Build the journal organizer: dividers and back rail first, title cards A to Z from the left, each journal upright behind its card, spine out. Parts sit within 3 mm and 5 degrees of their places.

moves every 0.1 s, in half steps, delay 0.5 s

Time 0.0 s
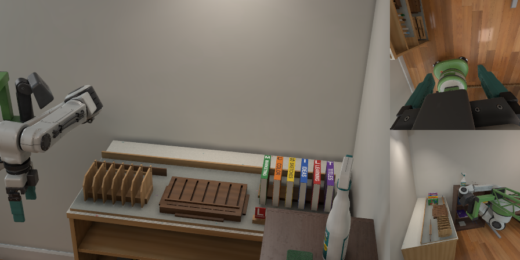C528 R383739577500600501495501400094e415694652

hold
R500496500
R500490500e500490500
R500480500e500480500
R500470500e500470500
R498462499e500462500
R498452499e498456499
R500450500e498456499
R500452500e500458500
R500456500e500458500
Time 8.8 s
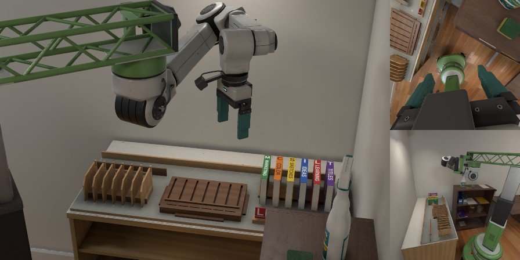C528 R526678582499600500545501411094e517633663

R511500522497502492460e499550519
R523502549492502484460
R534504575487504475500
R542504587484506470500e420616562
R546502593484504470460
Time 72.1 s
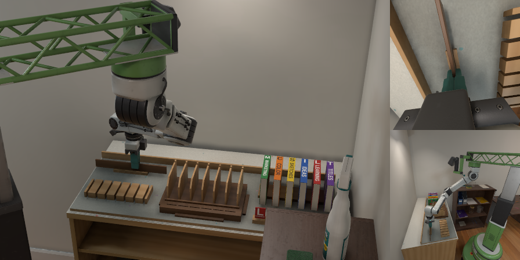C528 R444798731500600501481501402004e491721661

R602478458e578504443
R607492456e574508436
R609498456e571508434
R608498458e567504432
R608498458e561500432
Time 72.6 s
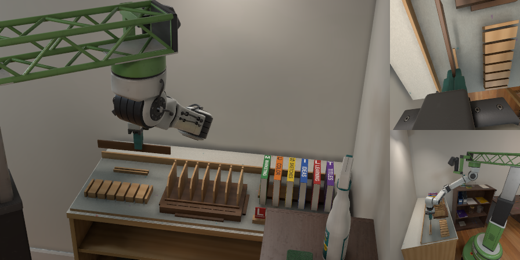C528 R452775726500600501481501402004e508716657

R610498459e555496430
R610498459e552494431
R608498458e548492431
R608498458e543490433
R606500459e537488437
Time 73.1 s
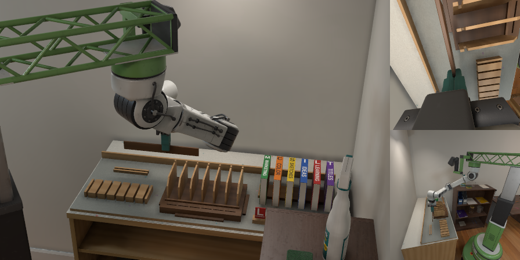C528 R480773715500600501481501402004e526717639

R582510469e524494452
R556520480e513500469
R526518489
R510506496
hold
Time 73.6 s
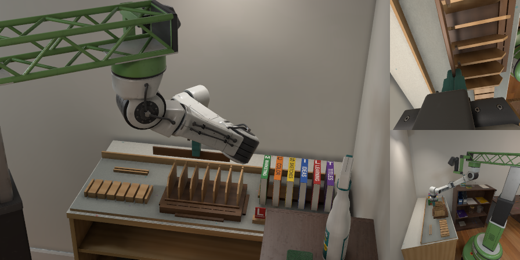C528 R506773705500600501481501402004e536716625

hold
hold
hold
R500510500
R500520500
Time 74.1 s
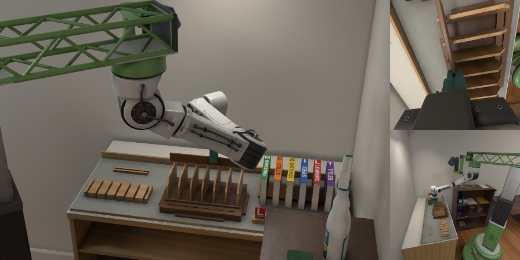C528 R519776700501600500481500402004e539715617

R498516499
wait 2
R500510500
R500522500
R500524500
R500518500
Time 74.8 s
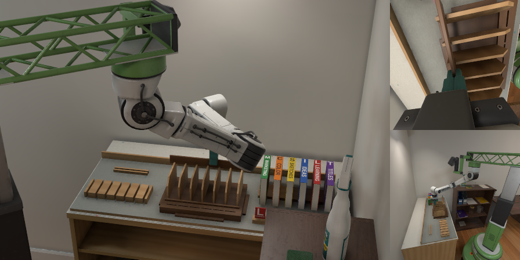C528 R519779700500600500481501402004e538717617

hold
R500502500
hold
hold
R500502500500500500512
hold
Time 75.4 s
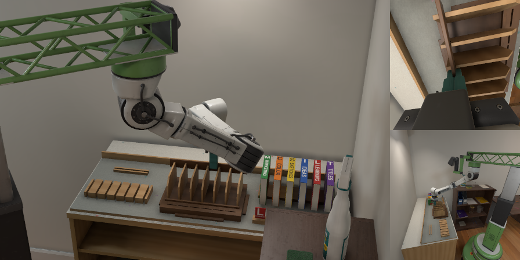C528 R519783700501600500481500402004e537719617

hold
hold
hold
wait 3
R500462500e513482501
R507430494e523470497
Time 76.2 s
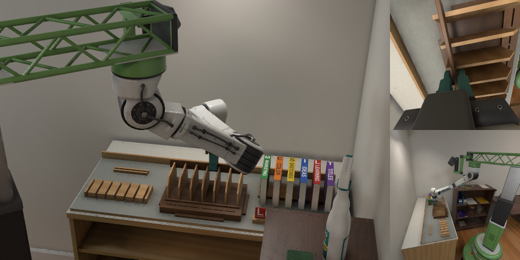C528 R519783700500600500481500402016e537719617

R537434472e530470469
R570466447e530480439
R589490431e526486422
R593502428e520490420
R593508428e517490423
R594510431e513488427
R594508431e509486432
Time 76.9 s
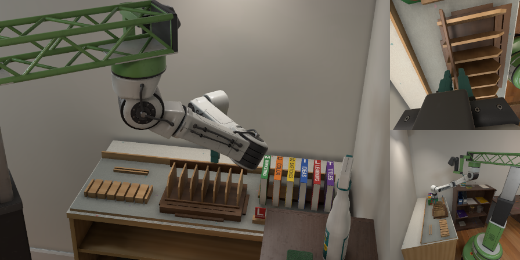C528 R524773697501600501481501402016e542713610

R594508429e507486436
R593508428e505486441
R593510428e504484448
R594512431e502484453
R592520430e501488461
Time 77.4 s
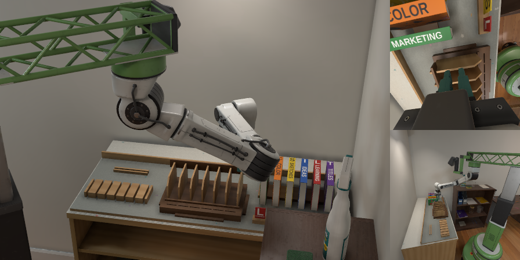C528 R548774678500600500481501402016e546710591

R588534433e498496473
R584548438e496502483
R572560446
R557566457
R532568474
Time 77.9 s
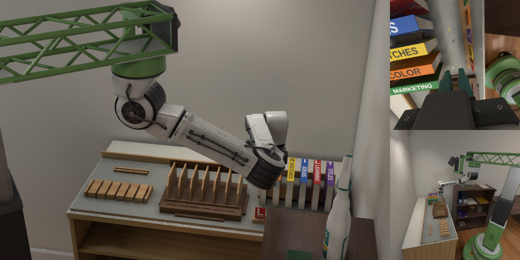C528 R570776661500600500481500402016e547707579

R512562492
R500538500
R497514501
hold
hold
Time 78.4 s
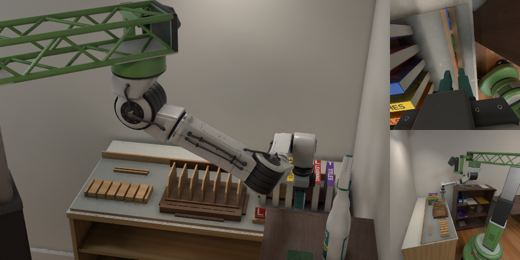C528 R591791645500600500481500402016e545710577

hold
hold
hold
R499498502
hold
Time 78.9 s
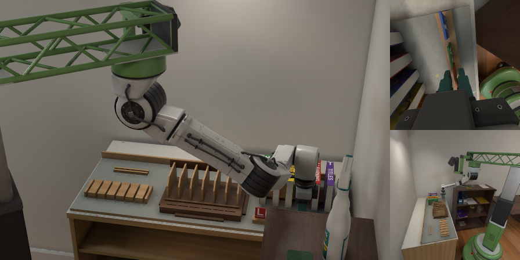C528 R592798645501600500481500402016e544713578

hold
hold
R500498500500500500483
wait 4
R500500500
hold
hold
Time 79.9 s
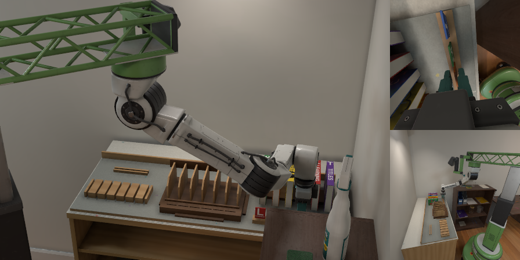C528 R592797645501600500481500402007e544713578

R500482500e507486494
R500460500e511478485
R497430501e514468478
R488416504e511468472
R453432509e504482469
R413466516e491504470
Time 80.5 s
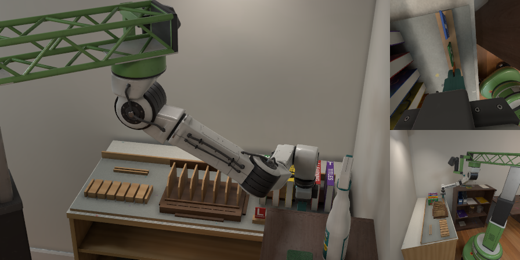C528 R592796645500600500481500402001e545712578

R389488521e484520476
R384496523e480526485
R384502523e482530492
R384500523e481528499
R384500523e482530506
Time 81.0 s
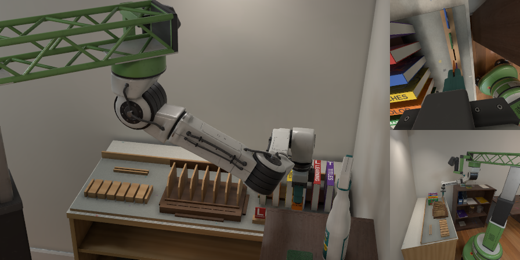C528 R583781647501600500481500402001e546707570

R386500524e482532512
R384502523e482534518
R384500523e482532523
R384500523e481534529
R386500524e481536535
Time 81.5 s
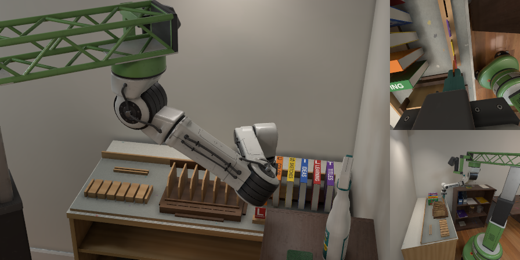C528 R553780653501600500481500402001e541714568

R387500522e479538541
R386498524e476538548
R384500523e471540553
R384500523e465540557
R387500522e462540560
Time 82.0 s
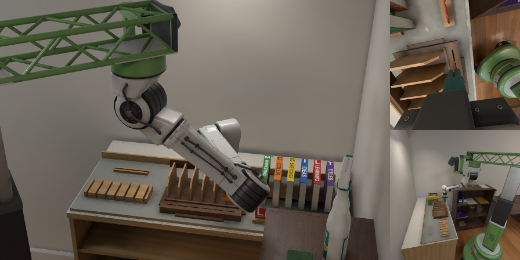C528 R526781659501600500481500402001e537721573

R393502523e458538559
R418518516e463530541
R448534511e474520522
R476546505e486512503
R493548501e493506495
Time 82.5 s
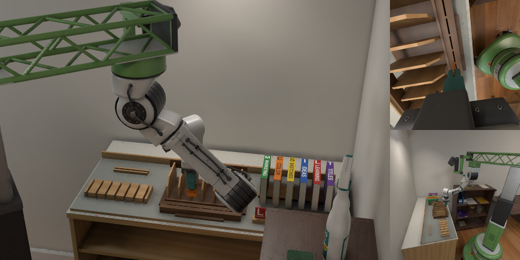C528 R493781666501600500480500402001e528733589

R500532500
hold
hold
hold
hold
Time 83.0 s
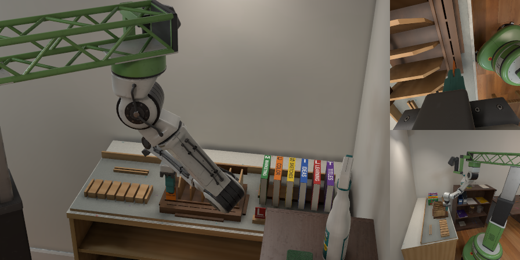C528 R481790669501600500481500402001e522738595

R503502499
R503504499
R500508500
R500512500
R500516500500496500500
R500520500500494500500
R500512500
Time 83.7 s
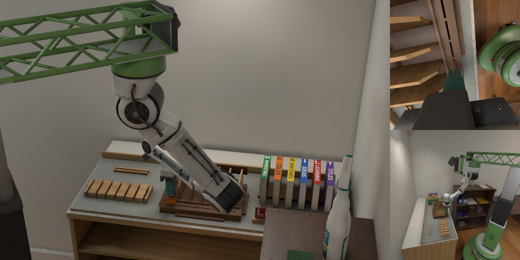C528 R481792668501600500481500402001e522738594

R500504500
hold
hold
R500500500500498500515
hold
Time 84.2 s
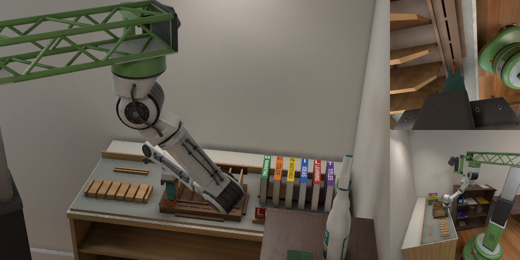C528 R481795668501600500483500401001e522738594

hold
hold
hold
hold
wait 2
R500464500
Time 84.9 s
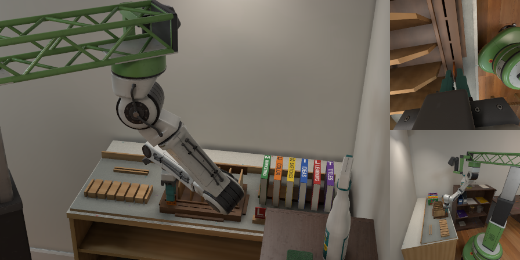C528 R481795668501600500483500401016e522738594

R507430499
R541434491e530478486
R580462484500502500500e543466464
R604486478e546460447
R609498478e539460443
R609504478e532460444
R609504478e528462449
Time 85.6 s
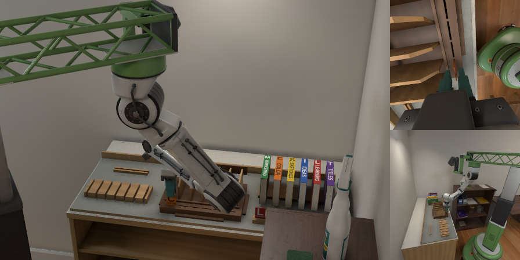C528 R482786668500600500484501401016e524736593

R609504478e525464454
R609504476e521466459
R611502477500502500500e519466465
R609502478e519466471
R609504478e518468477
